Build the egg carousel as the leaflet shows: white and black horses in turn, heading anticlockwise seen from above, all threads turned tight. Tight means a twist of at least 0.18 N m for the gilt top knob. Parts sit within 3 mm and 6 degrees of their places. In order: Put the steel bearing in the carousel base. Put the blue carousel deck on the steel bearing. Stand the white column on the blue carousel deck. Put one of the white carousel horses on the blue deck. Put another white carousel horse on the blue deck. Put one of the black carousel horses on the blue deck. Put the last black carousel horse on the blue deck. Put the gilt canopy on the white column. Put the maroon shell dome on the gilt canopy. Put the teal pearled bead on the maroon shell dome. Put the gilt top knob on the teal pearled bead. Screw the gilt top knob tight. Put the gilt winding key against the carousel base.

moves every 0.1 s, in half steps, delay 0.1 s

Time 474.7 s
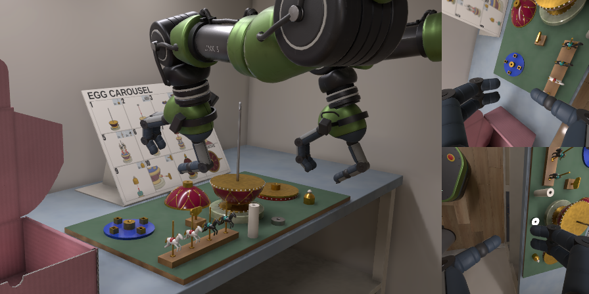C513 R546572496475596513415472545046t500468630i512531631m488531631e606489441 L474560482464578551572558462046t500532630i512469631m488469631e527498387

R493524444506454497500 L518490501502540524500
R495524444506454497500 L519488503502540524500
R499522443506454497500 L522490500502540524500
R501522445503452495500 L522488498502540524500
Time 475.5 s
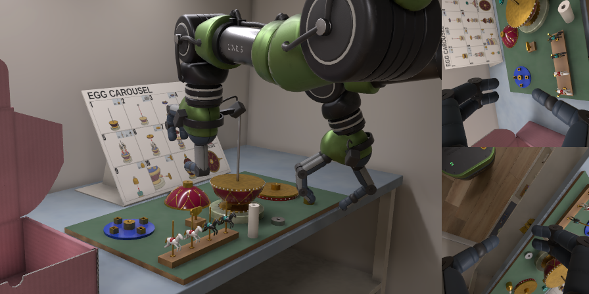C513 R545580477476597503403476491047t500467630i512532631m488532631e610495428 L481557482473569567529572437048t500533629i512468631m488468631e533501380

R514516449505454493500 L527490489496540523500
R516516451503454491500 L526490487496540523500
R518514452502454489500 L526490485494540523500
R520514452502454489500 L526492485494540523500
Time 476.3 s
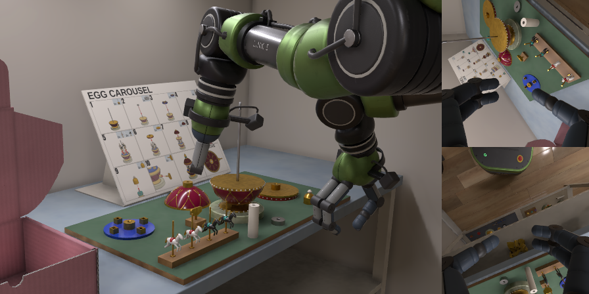C513 R551586461488599497421489440047t500467630i512532631m488532631e618500417 L490555478488569571477568430048t500533629i512468631m488468631e538503373

R526508463504456487500 L524494476490538522500
R527506467504460487500 L522494474490538522500
R522504474504468487500 L522494474488538522500
R517502483503476491500 L522494472486538523500
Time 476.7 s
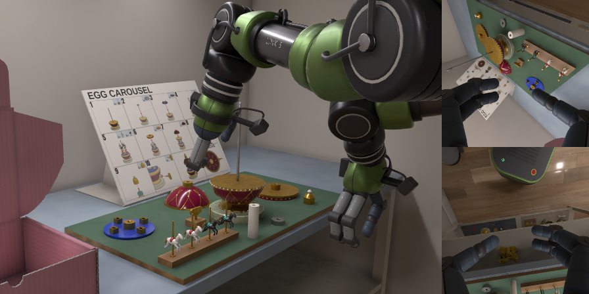C513 R556587456497600497437496422047t500467630i512532631m488532631e622502413 L493554474495573568453559434048t500533629i512468631m488468631e540504369

R510502490 L521494470486538523500
R507500495502494498500 L519494468486538523500
L517494467484538523500
L514494465482536523500
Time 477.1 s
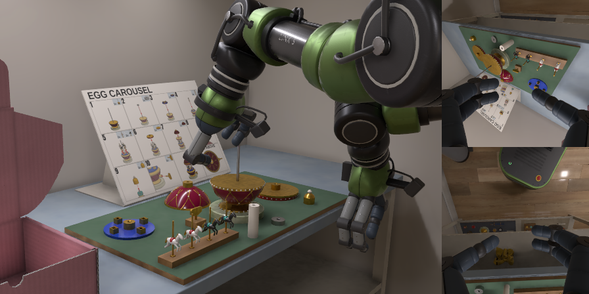C513 R557587455499600498442498419047t500467630i512532631m488532631e623502413 L497553469500579562431545443048t500533629i512468631m488468631e542505364

L514492463482536523500
L514492461482536523500
L511492460482536523500
L507490460480534524500
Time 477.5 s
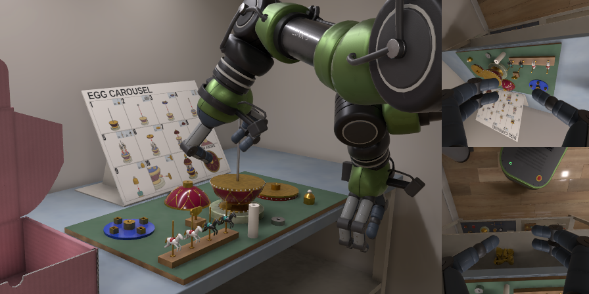C513 R557587455499600498442498419047t500467630i512532631m488532631e623502413 L499552462501585553415529455048t500533629i512468631m488468631e544505360

L505490459480534524500
L503488459478534524500
L503488457478532524500
L501486459479528522500
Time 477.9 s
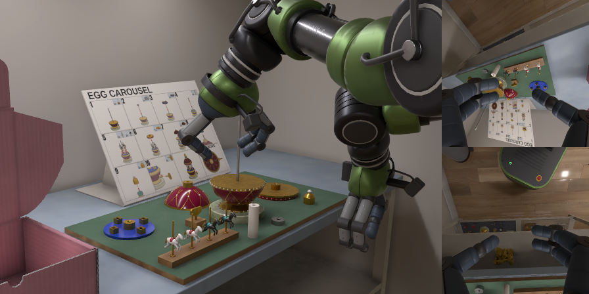C513 R557587455499600498442498419047t500467630i512532631m488532631e623502413 L499551455498591541405511471048t500533629i512468631m488468631e546505356

L500488465483522517500
L500490476488516512500
L502494486493510507500
hold
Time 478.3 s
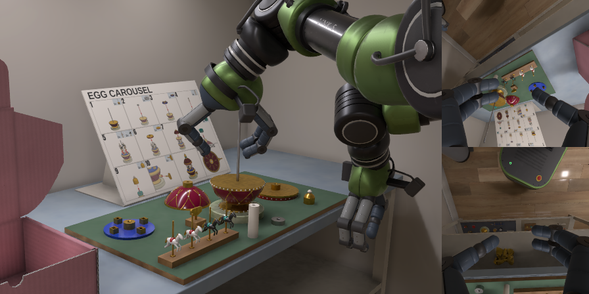C513 R557587455499600498442498419047t500467630i512532631m488532631e623502413 L499549450494594534402501481048t500533629i512468631m488468631e547505353

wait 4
L504498497
R504498497
hold
hold
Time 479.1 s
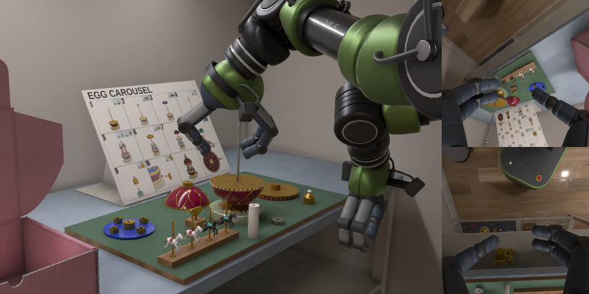C513 R557587455499600498442498419047t500467630i512532631m488532631e623502413 L499549450494594534402500482048t500533629i512468631m488468631e547505352

hold
hold
B504497503
B511491509
B518483516
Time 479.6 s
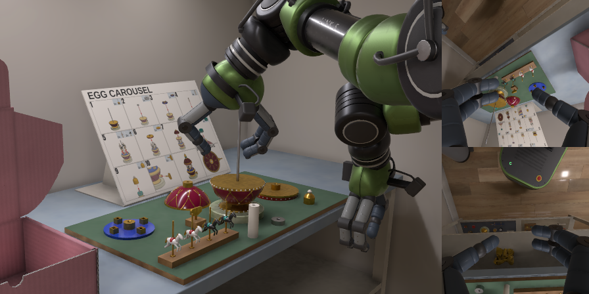C513 R557587455499600499442499418047t500467630i512532631m488532631e624502415 L499549450494594534402501481048t500533629i512468631m488468631e548505354

L505500507 B525477523
B533472528
B539467533
B543463537
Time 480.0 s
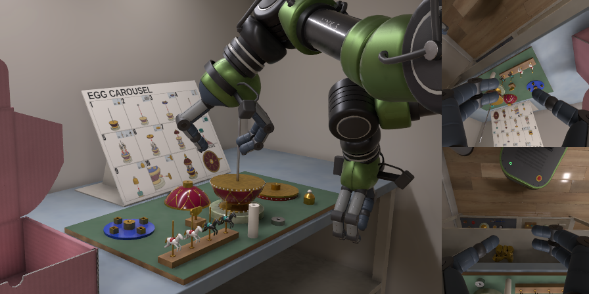C513 R555587465499600499447498415047t500467630i512532631m488532631e624502428 L497549456492594533403500475048t500533629i512468631m488468631e551505363

B547460540
B549459543
B551458544
B551457544
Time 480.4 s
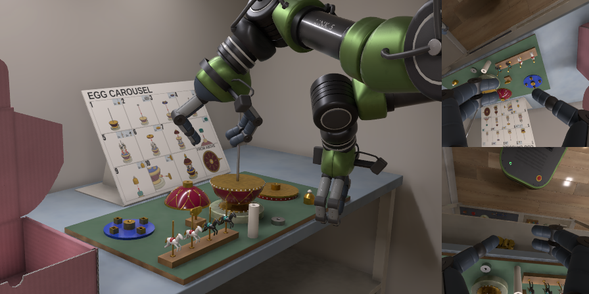C513 R548587487499600498460498408047t500467630i512532631m488532631e621502463 L492549470487594532407500462048t500533629i512468631m488468631e560505388

B550457543
B548459542
B545462539
B541466535
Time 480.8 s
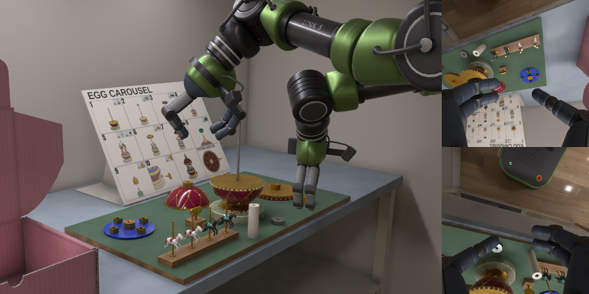C513 R539587507500600498472498404047t500467630i512532631m488532631e614502492 L486549483483594530413500450048t500533629i512468631m488468631e563505409

R501498496500500500500 B535471530
R501498494 B528476525
R501498494 B521481519
B514487513
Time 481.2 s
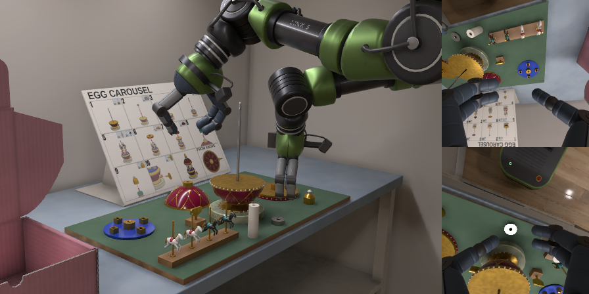C513 R532587518500600498480498402047t500467630i512532631m488532631e610502506 L481549490481594528417500444048t500533629i512468631m488468631e564505420

B507494506
hold
hold
hold
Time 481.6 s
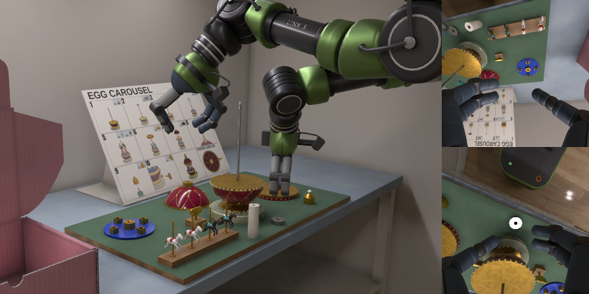C513 R530587521500600498482498402047t500467630i512532631m488532631e608502511 L479549492480594528419500442048t500533629i512468631m488468631e564505424

hold
hold
hold
hold
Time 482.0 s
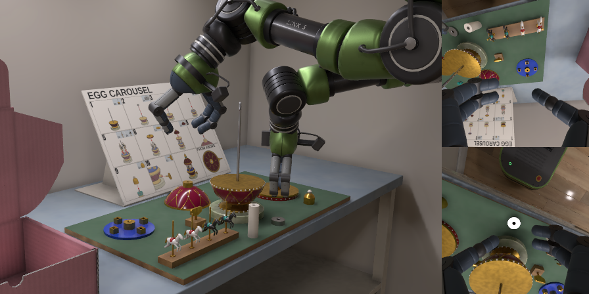C513 R529587521500600498482498402047t500467630i512532631m488532631e607502511 L479549491481594528419501442048t500533629i512468631m488468631e564505424

hold
hold
hold
hold
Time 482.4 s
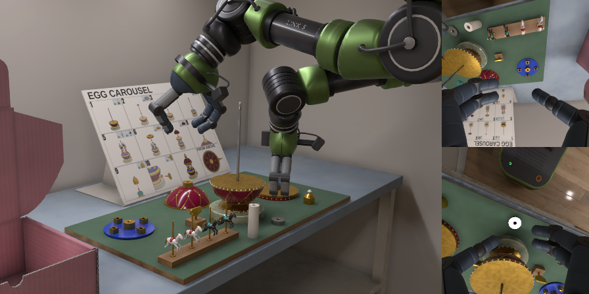C513 R530587521500600498482498402047t500467630i512532631m488532631e608502511 L479549492480594528419500442048t500533629i512468631m488468631e564505424

hold
R502502500 L502502500
R502512500e500514500 L502512500e500514500
R502528500e500530500 L504526499e500530500
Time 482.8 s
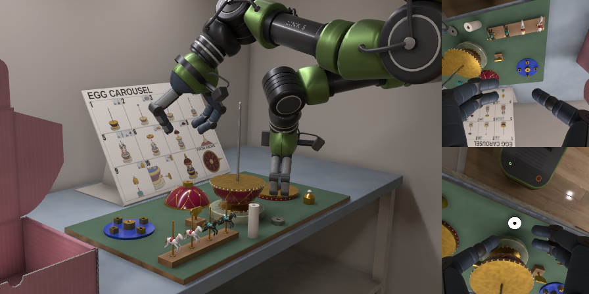C513 R529587521500600498482498402047t500467630i512532631m488532631e608502511 L479550492480594528419500442048t500533629i512468631m488468631e564505424

R502540500e500544500 L504538499e498544500
R502538500e500542500 L502538500e498542500
R502526500e500530500 L502526500e498530502
L502512500
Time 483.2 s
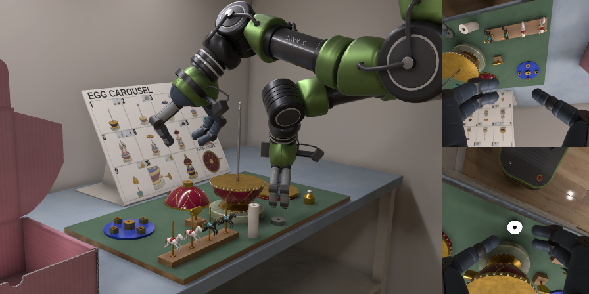C513 R529594521500600498482498402047t500467630i512532631m488532631e608509511 L479556492480594528419500442048t500533629i512468631m488468631e564512424

hold
hold
Rt500499501i500501501m500501501 L493500483500498500500t500498500i500501500m500501500
L480500467500494500500t500497499i500502499m500502499
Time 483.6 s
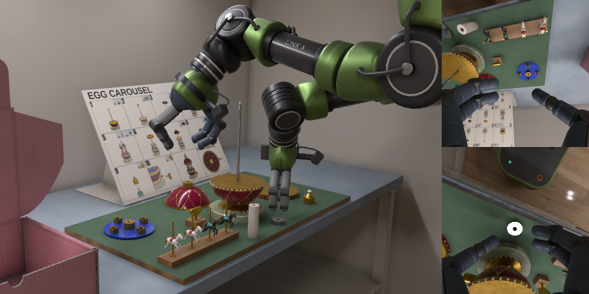C513 R530595521500600498482498402048t500467630i512532631m488532631e608510511 L479557491480594528419500441047t500533630i512468631m488468631e564513424

L466500443500490500500t500499500i500500499m500500499
L458498430500488502500i500501500m500501500
L460498434500488502500
L469498448
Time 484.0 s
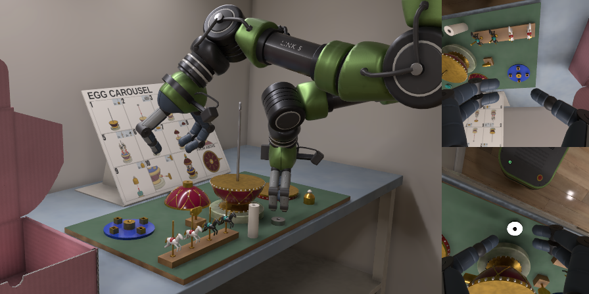C513 R529595521500600498482498402049t500466631i512533632m488533632e608510511 L473557482479594527422501437045t500532629i512469630m488469630e565512424

L482498468
L493498485498498500500
hold
hold
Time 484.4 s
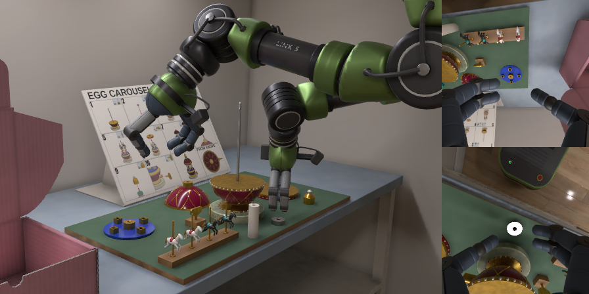C513 R529595521500600498482498402049t500466631i512533632m488533632e608510511 L470557477478594526424500435045t500532629i512470631m488470631e566512424

hold
R502514502t500505499i500495499m500495499
R500528502
R501542504
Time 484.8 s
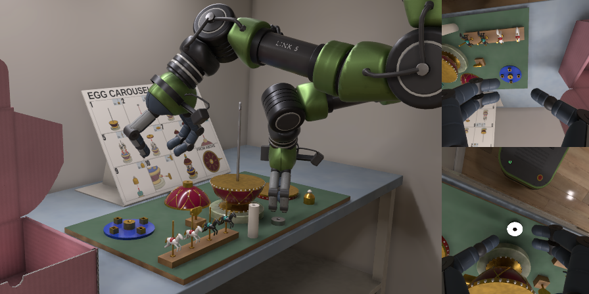C513 R529597521500600498482498402043t500469630i512530631m488530631e607510511 L470557477478594526424500435045t500532629i512470631m488470631e566512424

R500544502t500506499i500494499m500494499
R502540502
R502532500t500505500i500495500m500495500
R502522500t500505500i500495500m500495500
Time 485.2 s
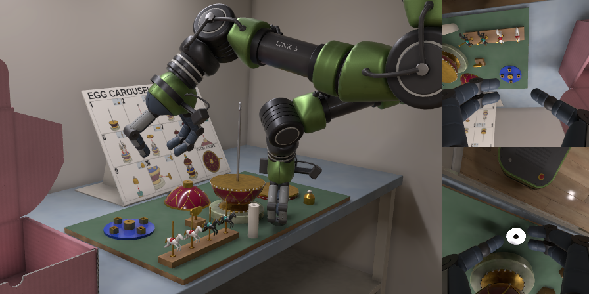C513 R529603521500600498482498402033t500475629i512525630m488525630e604509511 L470557477478594526424500435045t500532629i512470631m488470631e566512424

R502510500t500505500i500495500m500495500
Ri500495500m500495500
Rt500504500i500495500m500495500
Rt500504500i500495500m500495500
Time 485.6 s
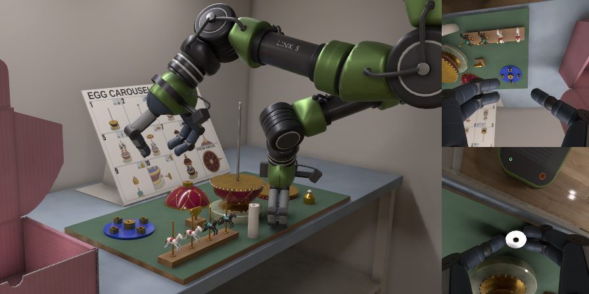C513 R529605522500600499482499402024t500478629i512519631m488519631e602508511 L470557477478594526424500435045t500532629i512470631m488470631e566512424

R501502496t500500501i500495500m500500499
R501486496t500503499i500498499m500498499
R500466498t500508496i500496497m500495497
R496434501500496500500t500512494i500494496m500493497
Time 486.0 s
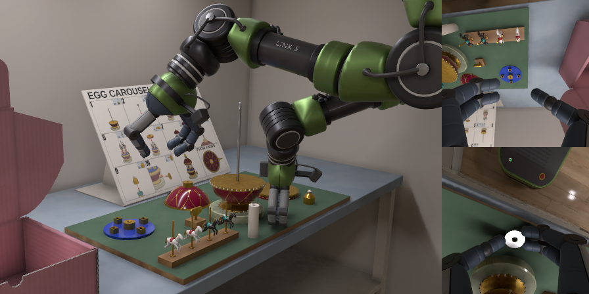C513 R529604521500600498482498402023t500478629i512517631m488518630e603508511 L470557477478594526424500435045t500532629i512470631m488470631e566512424

R493408505500492500500t500508496i500495497m500494498
R491388508500488500500t500508496i500493496m500492497
R488380510500486500500t500508496i500492496
R486376511500486500500
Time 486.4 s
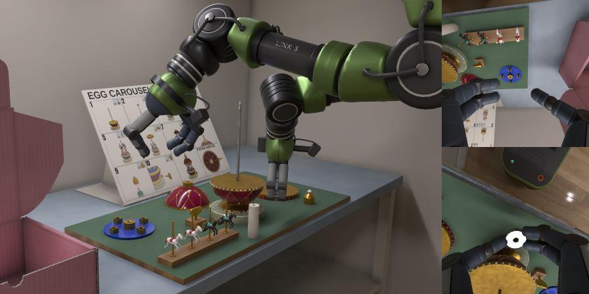C513 R527585522500600498488498401021t500480628i512518631m488518631e609510512 L470557477478594526424500435045t500532629i512470631m488470631e566512424

R484376511500486500500
R484376511500484500500t500508497m500491496
R483376509500484500500
R482376511500484500500
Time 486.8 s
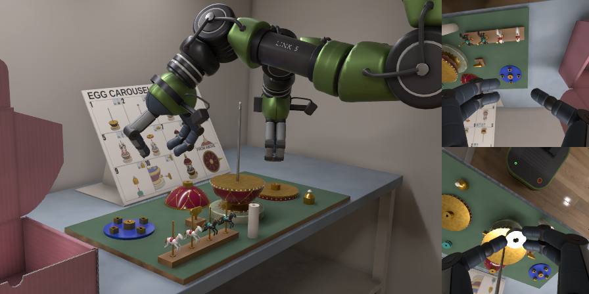C513 R524564524500600498497498400021t500480628i512517631m488518631e610510512 L470557477478594526424500435045t500532629i512470631m488470631e566512424

R478378514500484500500
R471382519500484500500
R460390525500484500500
R443416534500484500500
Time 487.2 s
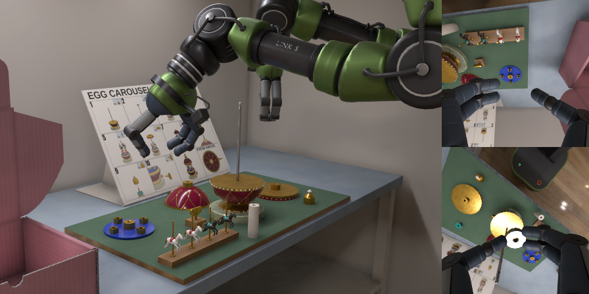C513 R519544527500600498507498400021t500480628i512517631m488518631e604509513 L470557477478594526424500435045t500532629i512470631m488470631e566512424

R432442540500486500500
R439474537500488500500
R456494526
R476504514
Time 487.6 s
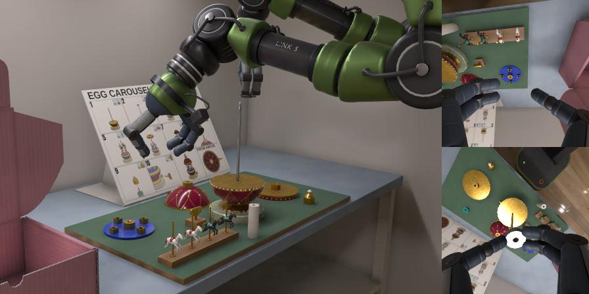C513 R508538533501600498514498401021t500480628i512517631m488518631e594505514 L470557477478594526424500435045t500532629i512470631m488470631e566512424

hold
hold
hold
hold
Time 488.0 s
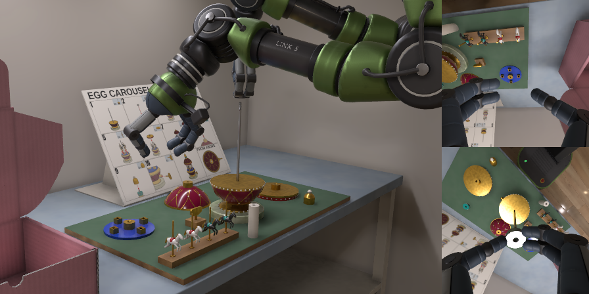C513 R507538534500600498514498401021t500480628i512517631m488518631e592505515 L470557477478594526424500435045t500532629i512470631m488470631e566512424

hold
R502502502496498501500t500513494i500487493m500487493
R502506500494498501500t500517491i500484491m500484491
R504508499490500502500
R504508499490500500500t500517490i500483490
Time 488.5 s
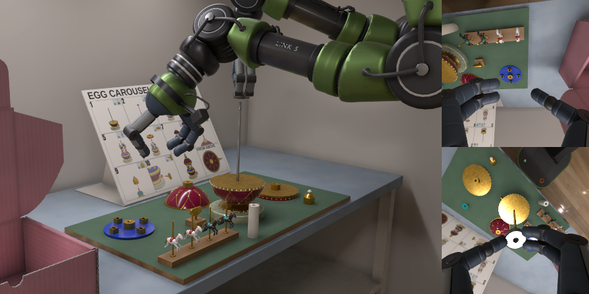C513 R506539534500600496515496401020t500481628i512517631m488518631e593505515 L470557477478594526424500435045t500532629i512470631m488470631e566512424

R504510501t500516491m500483490
R502514500496500501500
R502516500
R502516500
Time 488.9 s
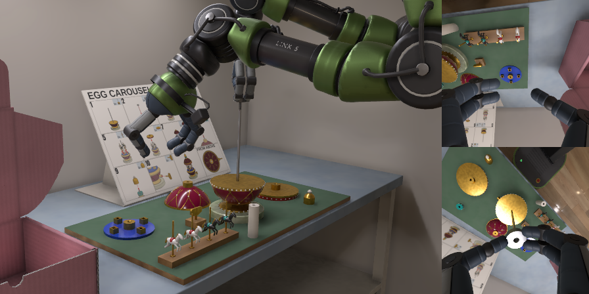C513 R507541534500600492515492401019t500481627i512518631m488518631e593505516 L470557477478594526424500435045t500532629i512470631m488470631e566512424

hold
hold
Rt500514494
hold
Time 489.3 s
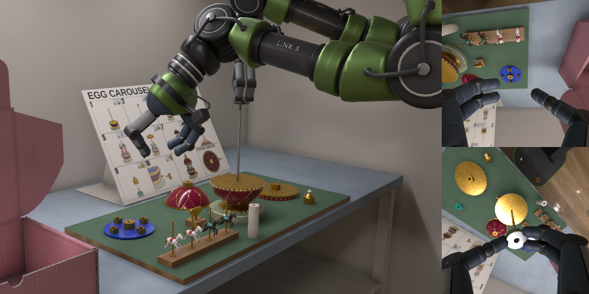C513 R507541534499600492515492401019t500482626i512518631m488518631e593505516 L470557477478594526424500435045t500532629i512470631m488470631e566512424

hold
R504498499
R504488499
R502480500
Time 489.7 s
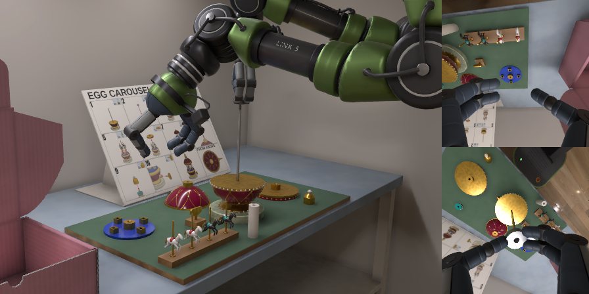C513 R507541534500600491515492401019t500481627i512517631m488518631e593505516 L470557477478594526424500435045t500532629i512470631m488470631e566513424

R502472500
hold
R506486499i500483488m500483489
hold
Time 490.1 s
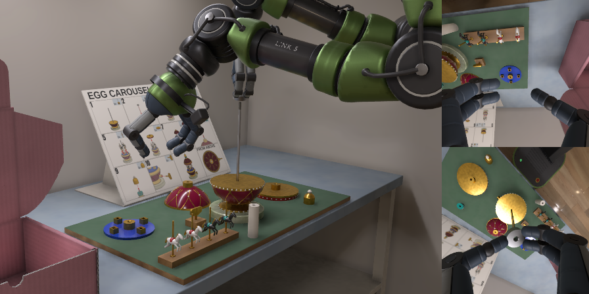C513 R507538534500600491515492401019t500482627i512517631m488518631e592505516 L470557477478594526424500435045t500532629i512470631m488470631e566512424

hold
hold
hold
hold
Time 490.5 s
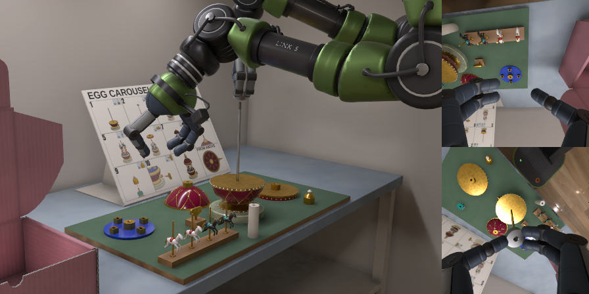C513 R507538534500600491515492401019t500482627i512517631m488518631e592505516 L470557477478594526424500435045t500532629i512470631m488470631e566512424

R502500500494500499500
R502502500488500498500
R500504502477500498500
R500506502473500496500
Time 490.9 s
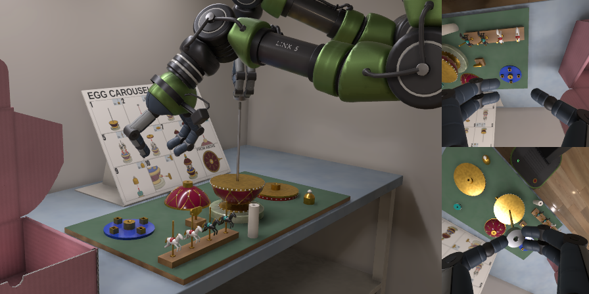C513 R507538534501599487515487402019t500482627i512517631m488518631e592504516 L470557477478594526424500435045t500532629i512470631m488470631e566512424

R500504502473500496500
R500504502477500498500
R502508502t500514494m500482488
R504512501
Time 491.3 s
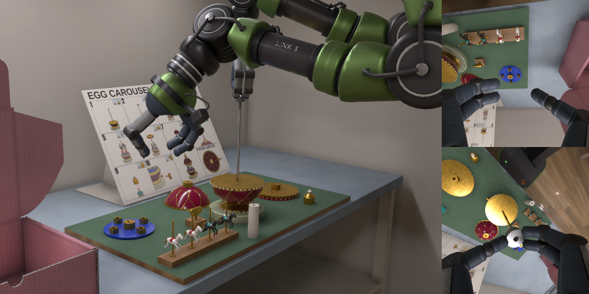C513 R506540534502596472514472405019t500482627i512517631m488517631e590503520 L470557477478594526424500435045t500532629i512470631m488470631e566512424

R504516499
R504514499
R502512500
hold
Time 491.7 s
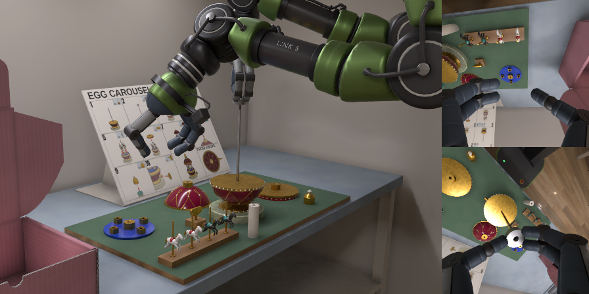C513 R506541534502596471514471405019t500481627i512517631m488517631e590503520 L470557476478594526424500435045t500532629i512470631m488470631e566512424

hold
Rt500513495i500482487
hold
hold
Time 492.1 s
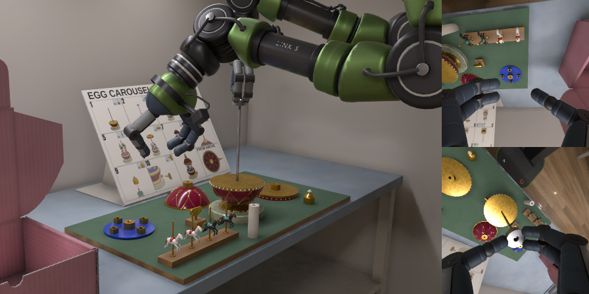C513 R506542534502596471514471405019t500481627i512517631m488517631e590503520 L470557477478594526424500435045t500532629i512470631m488470631e566512424

Rt500507498i500490495m500490495
Rt500500499i500500501m500499500
Rt500499500i500502500m500502500
Rt500497500i500503500m500503500
Rt500496500i500504500m500504500
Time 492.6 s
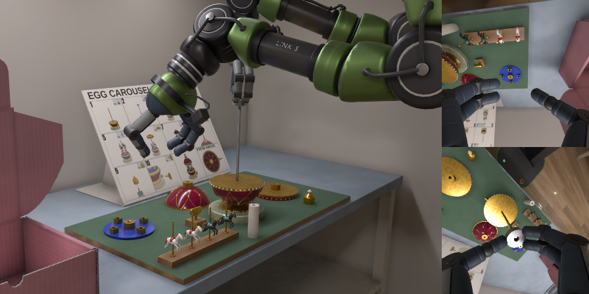C513 R506542534502596471514471405022t500480627i512519631m488519631e590503520 L470557477478594526424500435045t500532629i512470631m488470631e566512424

Rt500497500
Ri500502500m500502500
Rt500500501i500503500m500503500
R502490500t500499502i500502500
R502474500m500501500
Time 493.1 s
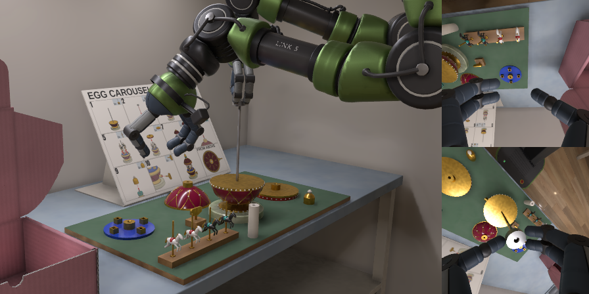C513 R506542534502596471514471405029t500477628i512523631m488523631e591504520 L470557477478594526424500435045t500532629i512470631m488470631e566512424

R502466500499500506500
R502472500499502516500m500500499
R502484500497504529500
R502492498496506537500
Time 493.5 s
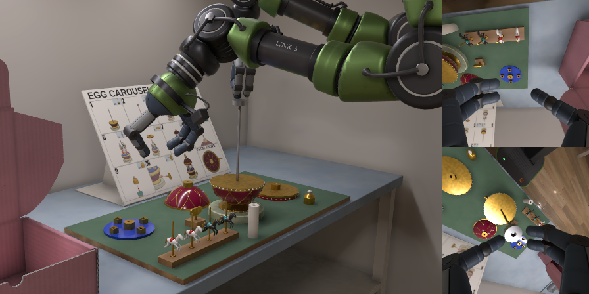C513 R506538534497596471515472405031t500476629i512524631m488523631e593505519 L470557477478594526424500435045t500532629i512470631m488470631e566512424

R500494498495506541500
R500496498495506541500
R500496498494506537500
R500498498495504529500
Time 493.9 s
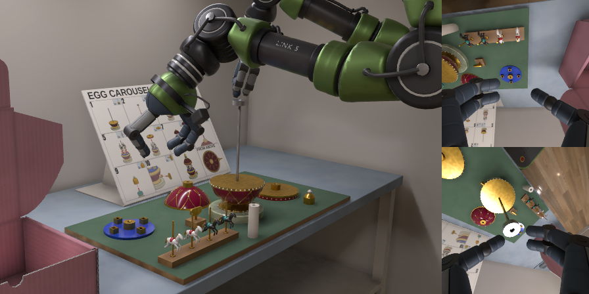C513 R505537533474591469518473406031t500476629i512524631m488524630e605509518 L470557477478594526424500435045t500532629i512470631m488470631e566512424

R500498498497502519500
hold
R502498500
hold
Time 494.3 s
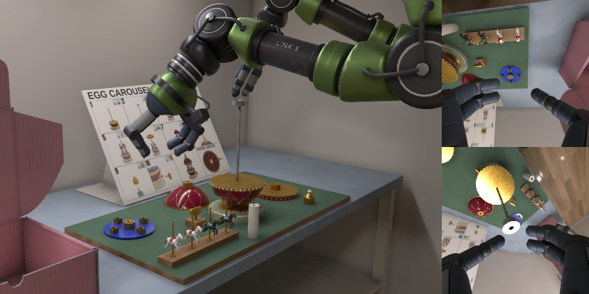C513 R504537533464587468520473406031t500476629i512524631m488524630e608510518 L470557477478594526424500435045t500532629i512470631m488470631e566512424

hold
Rt500508500i500491499m500492500
R502500500t500512500i500487499m500488500
Rt500511500m500488500
Rt500503498i500497499m500497499
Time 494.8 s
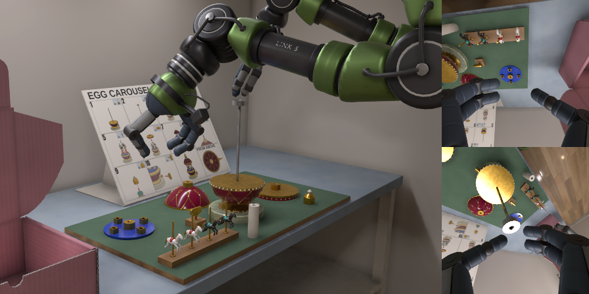C513 R504537533464587468520473406014t500484629i512515631m488516631e608510518 L470557477478594526424500435045t500532629i512470631m488470631e566512424

R502500500t500512492i500491495m500491495
Rt500503499i500498499m500498499
Rt500509496i500493497m500492497
Rt500496505i500502503m500501503
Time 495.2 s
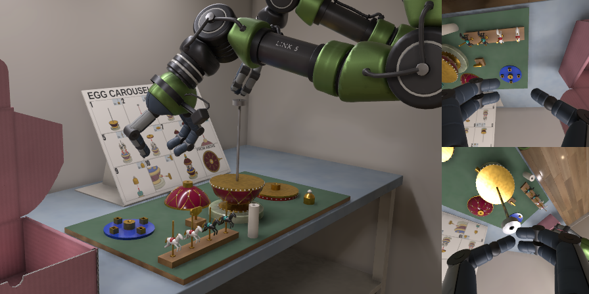C513 R504537533464587468520473406000t500492626i512509628m488509628e608510518 L470557477478594526424500435045t500532629i512470631m488470631e566512424

Rt500502500i500498500m500498500
R502500500t500495504i500503503m500503503
hold
R502502500
hold
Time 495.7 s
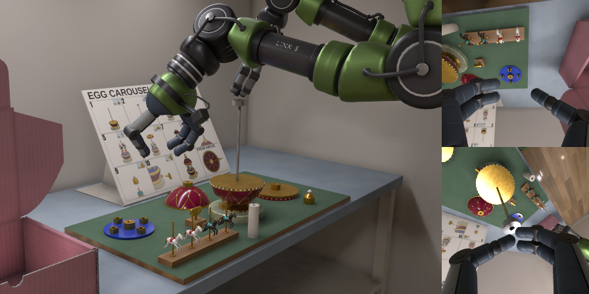C513 R504537533464587468520473406003t500490629i512510630m488509630e609510518 L470557477478594526424500435045t500532629i512470631m488470631e566512424

R502502500
hold
R502502500
R502504500
